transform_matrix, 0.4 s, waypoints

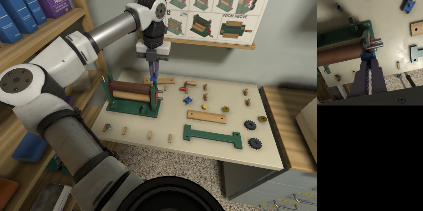R 724 120 225, -1 -1 -100, -1 -100 1, 7. Base. Head 10 50. Camera 246 14 604, 64 12 -76, 18 -98 0
matrix: 1.000 -0.009 -0.009 0.724 -0.010 -1.000 -0.005 0.120 -0.009 0.005 -1.000 0.225; gripper: 0.007
base: 0.000 0.000 0.000
head: 0.183 0.868

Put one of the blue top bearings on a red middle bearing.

matrix: 1.000 -0.005 -0.007 0.728 -0.005 -1.000 0.002 0.122 -0.007 -0.002 -1.000 0.204; gripper: 0.000
head: 0.181 0.868
